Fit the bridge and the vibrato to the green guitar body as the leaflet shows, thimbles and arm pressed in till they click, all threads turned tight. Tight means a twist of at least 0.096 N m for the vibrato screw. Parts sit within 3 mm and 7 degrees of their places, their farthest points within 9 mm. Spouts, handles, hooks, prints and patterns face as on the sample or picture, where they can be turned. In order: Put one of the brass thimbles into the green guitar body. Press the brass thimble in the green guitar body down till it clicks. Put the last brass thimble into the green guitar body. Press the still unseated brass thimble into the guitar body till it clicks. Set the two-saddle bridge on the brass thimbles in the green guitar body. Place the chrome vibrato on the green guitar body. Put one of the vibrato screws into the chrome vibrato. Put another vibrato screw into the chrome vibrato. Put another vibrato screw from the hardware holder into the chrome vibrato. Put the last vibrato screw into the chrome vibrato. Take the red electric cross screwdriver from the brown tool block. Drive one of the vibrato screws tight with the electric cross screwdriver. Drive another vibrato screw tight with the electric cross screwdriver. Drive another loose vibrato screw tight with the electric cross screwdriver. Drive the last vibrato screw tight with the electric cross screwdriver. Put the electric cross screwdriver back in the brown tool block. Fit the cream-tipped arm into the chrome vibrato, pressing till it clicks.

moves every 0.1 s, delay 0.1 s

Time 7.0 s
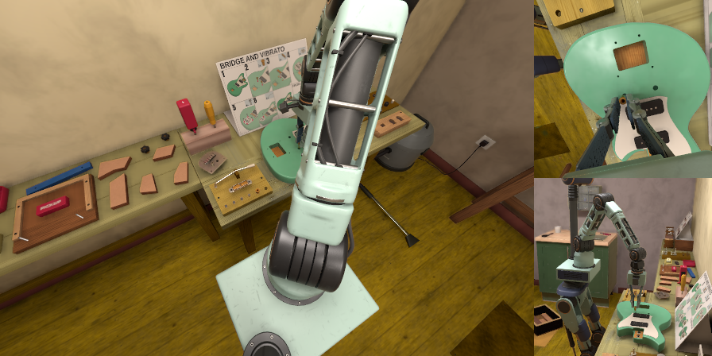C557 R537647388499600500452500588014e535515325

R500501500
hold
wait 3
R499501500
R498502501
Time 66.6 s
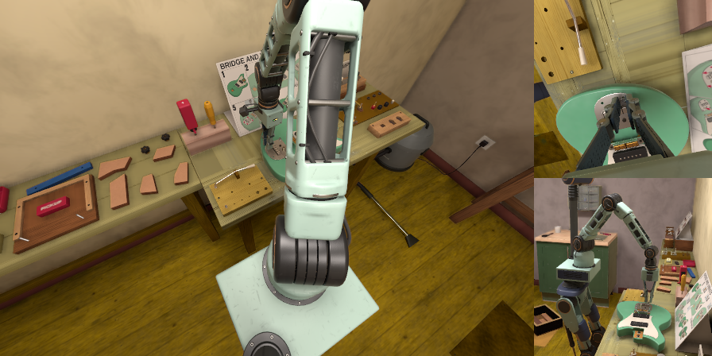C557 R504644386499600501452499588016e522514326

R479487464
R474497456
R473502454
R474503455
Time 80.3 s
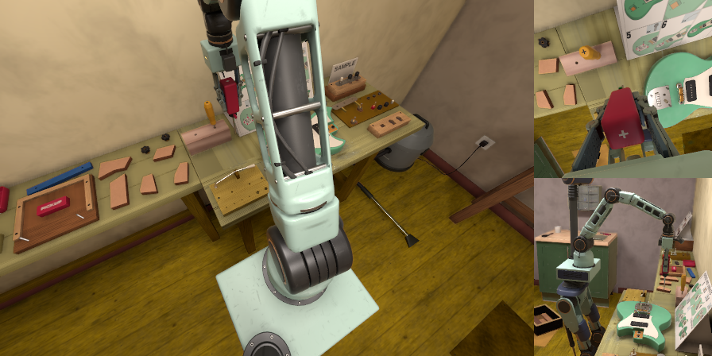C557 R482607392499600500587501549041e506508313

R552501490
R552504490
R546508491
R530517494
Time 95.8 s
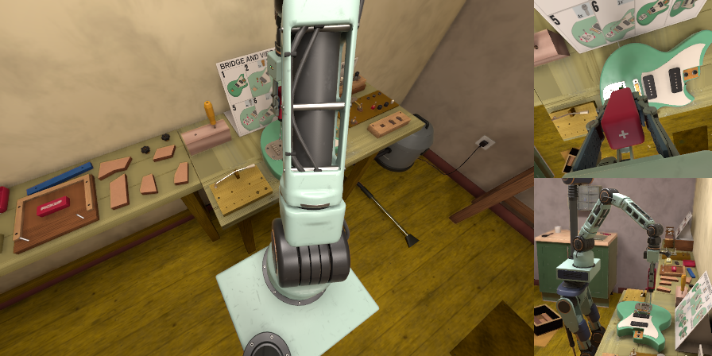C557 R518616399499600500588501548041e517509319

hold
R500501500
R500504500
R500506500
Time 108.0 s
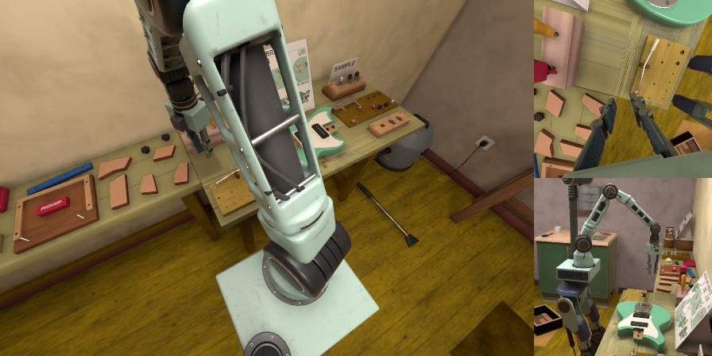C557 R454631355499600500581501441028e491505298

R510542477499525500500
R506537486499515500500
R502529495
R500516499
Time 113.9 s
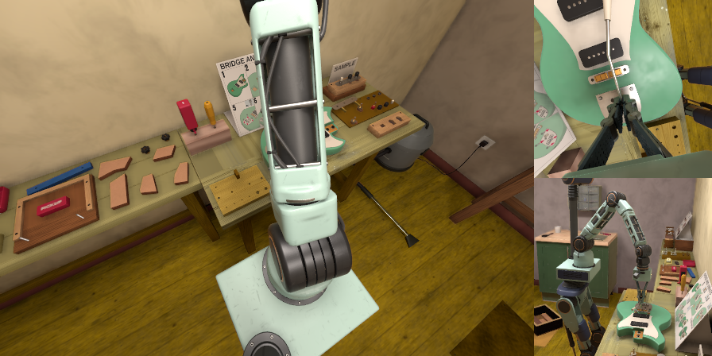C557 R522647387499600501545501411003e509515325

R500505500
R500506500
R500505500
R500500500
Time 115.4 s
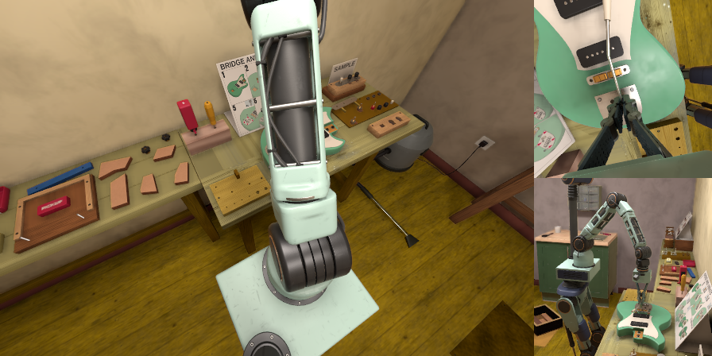C557 R522648388499600501545502411003e509516327

R500520500
hold
hold
R500515500
R500509500
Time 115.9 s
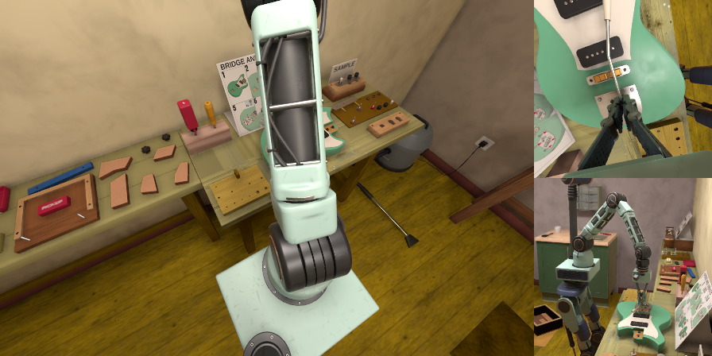C556 R522648388499600501545502411003e509516327

R500504500
R500499500
R500498500
hold
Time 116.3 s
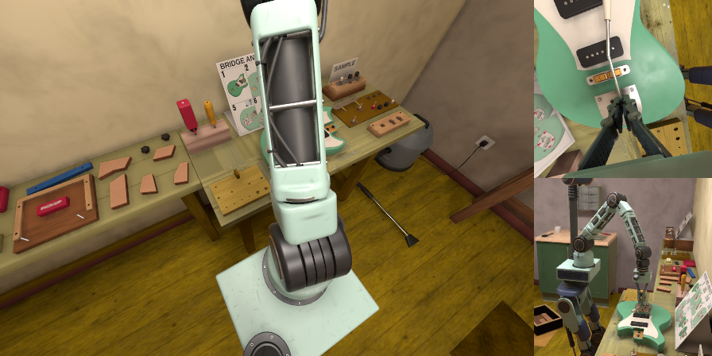C557 R522648387499600501545501411003e509515325

hold
R500500500500500500500
hold
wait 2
R500500499500500500512
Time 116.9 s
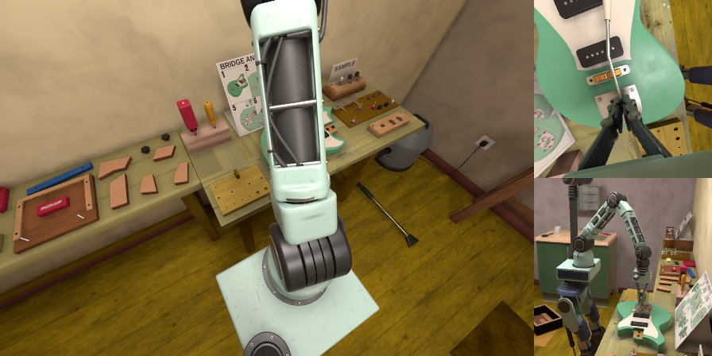C557 R522648387499600501545501411003e509515325

hold
R500500500
hold
R500496500
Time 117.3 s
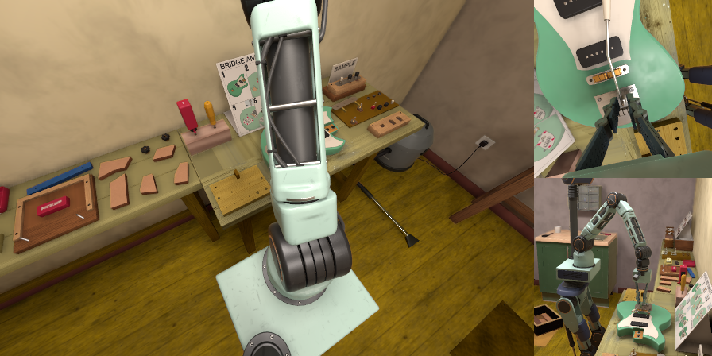C557 R522648387499600501545501411018e509515325

R500485500500500499500
R500472500500500499520
R499462500
R500459500500500500540
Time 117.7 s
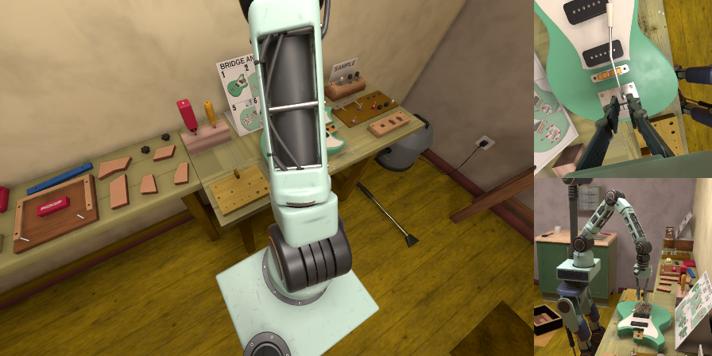C557 R522637387500600501545501411023e509511319

R500457500500500500540
R500461500500500500540
R500468500500500500540
R500479500499500500527
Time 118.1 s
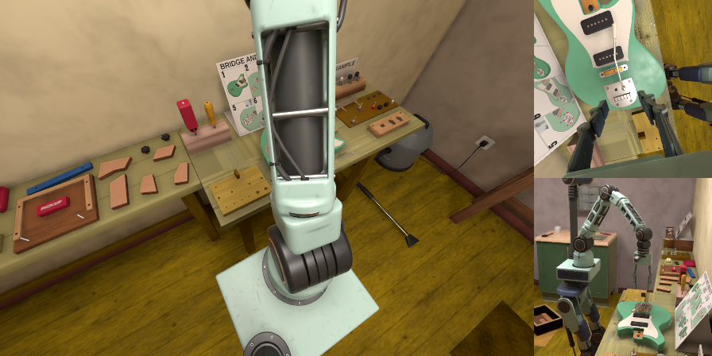C557 R522620387500600502545502411077e510505310

R500491501
hold
hold
hold
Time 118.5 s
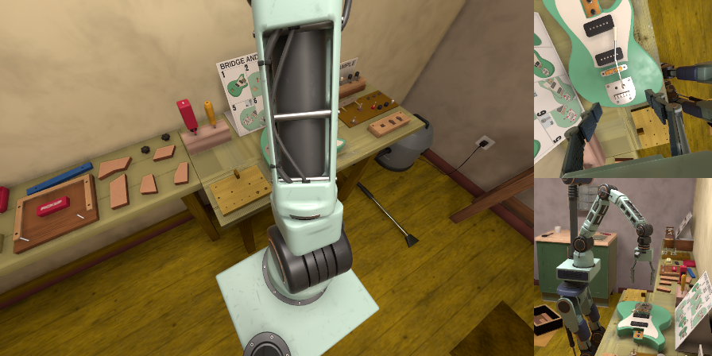C557 R522617387500600501545501411090e510505310

R500500500
hold
hold
hold
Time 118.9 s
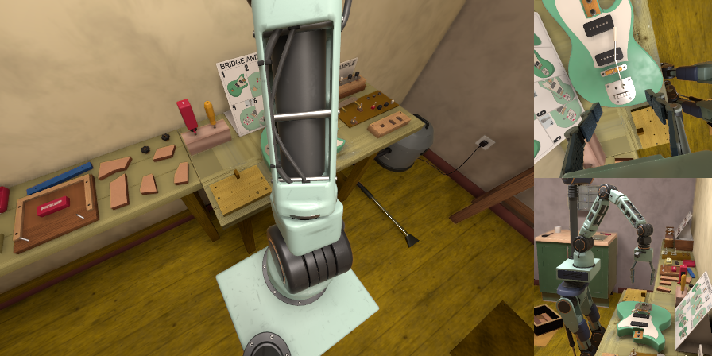C557 R522617387500600501545501411090e510505310

hold
hold
hold
hold
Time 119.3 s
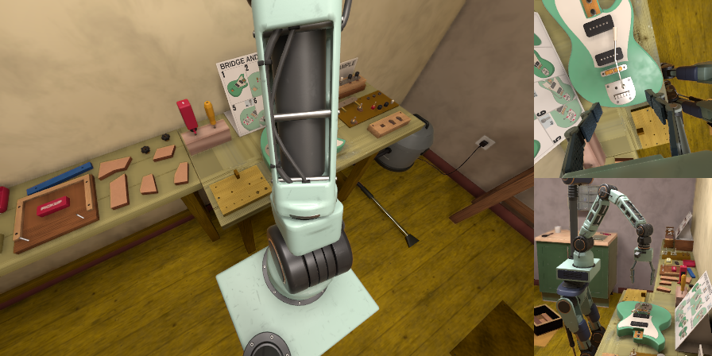C557 R522617387500600501545501411090e510505310

done
